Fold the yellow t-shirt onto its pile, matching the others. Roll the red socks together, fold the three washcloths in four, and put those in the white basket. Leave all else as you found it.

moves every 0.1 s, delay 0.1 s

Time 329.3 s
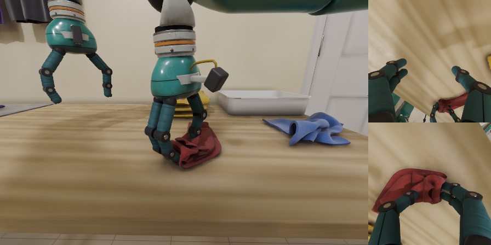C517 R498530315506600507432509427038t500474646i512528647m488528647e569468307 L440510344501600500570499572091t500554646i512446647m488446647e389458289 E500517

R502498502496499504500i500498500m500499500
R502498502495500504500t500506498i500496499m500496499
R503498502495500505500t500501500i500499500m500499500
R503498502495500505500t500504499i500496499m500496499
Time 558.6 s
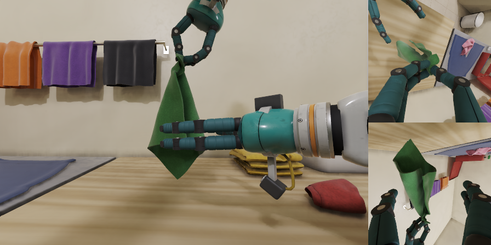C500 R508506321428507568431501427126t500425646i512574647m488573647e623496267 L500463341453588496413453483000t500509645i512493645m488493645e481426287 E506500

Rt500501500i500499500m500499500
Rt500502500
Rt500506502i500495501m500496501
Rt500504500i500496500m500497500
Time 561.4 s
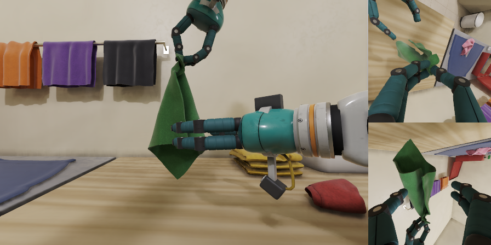C500 R508506321427507568431501427087t500447646i512551647m488551647e623496267 L500463341453588496413453483000t500509645i512493645m488493645e481426287 E506500

Rt500502500i500499500
Rt500505500i500496500m500495500
Rt500510500i500491500m500491500
Rt500503500i500496500m500496500
Rt500501500m500497500
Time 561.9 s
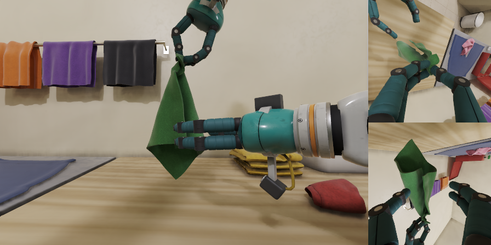C500 R508506321428507568431501427074t500454646i512545647m488546647e623496267 L500463341453588496413453483000t500509645i512493645m488493645e481426287 E506500

Rt500495500i500501500
Rt500502500i500496500m500495500
Rt500501500i500501500m500500499
Rt500505500i500496500m500496500
Rt500509499i500492499m500493499
Rt500504500i500497500m500497500
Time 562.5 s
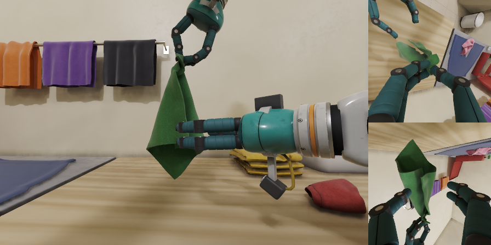C500 R508506321428507568431501427071t500454646i512543647m488543646e623496267 L500463341453588496413453483000t500509645i512493645m488493645e481426287 E506500

Rt500502500i500498500m500497500
Rt500501500i500499500
Ri500499500
R498500501t500506499i500496500m500496500
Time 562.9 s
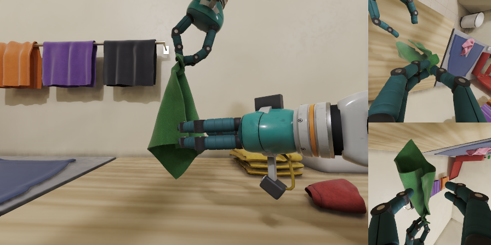C500 R508506321428507568431501427062t500459646i512539646m488538646e623496267 L500463341453588496413453483000t500509645i512493645m488493645e481426287 E506500

R497500502t500504500i500496500
R498500503t500506500i500494500m500494500
R498501503t500511500i500489500m500489500
R498501502t500504500i500497500m500497500
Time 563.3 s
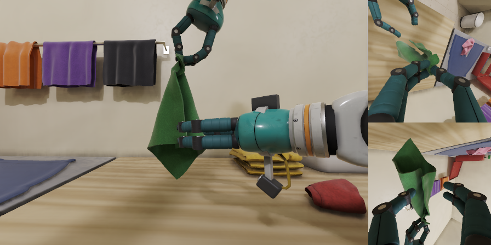C500 R507506321427507568431501427053t500464645i512535646m488535646e622496268 L500463341453588496413453483000t500509645i512493645m488493645e481426287 E506500

R498500502t500502500i500497500m500497500
R497500503t500501500i500499500m500499500
R497500503t500508498i500494499m500494499
R498500502t500504500i500496500m500496500e499498503
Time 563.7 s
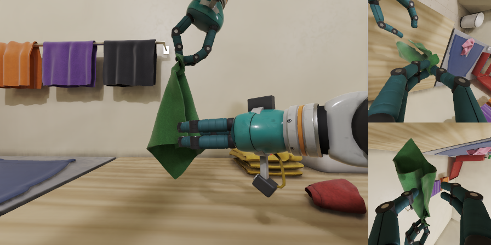C500 R506506322427507568431501427043t500469645i512529647m488530646e621497269 L500463341453588496413453483000t500509645i512493645m488493645e481426287 E506500

R498500502t500504499i500497499e498498503
R498500502t500508499i500493499m500493499e498499503
R498500502t500502500i500498500m500498500
R498501503t500506499i500495499m500494499
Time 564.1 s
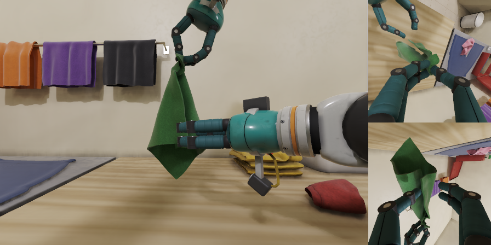C500 R504506323427507568431501427032t500476644i512524646m488525646e620497270 L500463341453588496413453483000t500509645i512493645m488493645e481426287 E506500

R497500503t500495502i500503501m500503501
R497500502
R497500502t500495501
R498500502
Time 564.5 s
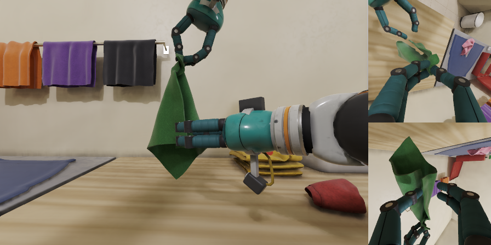C500 R503506324427507568431501427030t500476645i512523646m488523646e619497272 L500463341453588496413453483000t500509645i512493645m488493645e481426287 E506500

R499500502
R499500501
hold
hold
